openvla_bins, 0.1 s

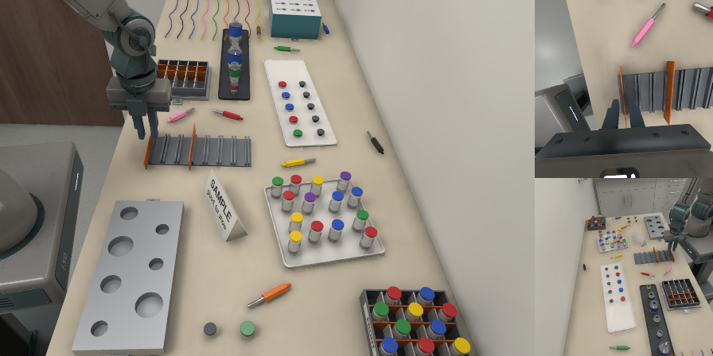R -252 -96 809, -7 68 73, 100 2 8, 16. Camera 587, 7 -69 -72

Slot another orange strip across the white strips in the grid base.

127 132 132 128 128 128 37
